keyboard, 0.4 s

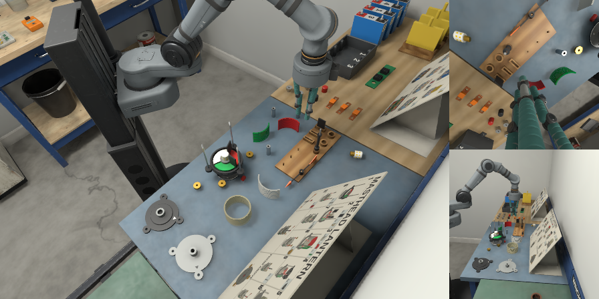R 174 695 675, -2 100 0, -72 -1 -69, 23. Base. Camera 1667, -9 78 61, 99 12 0

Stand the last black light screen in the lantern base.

> d58 f38 w21 q1
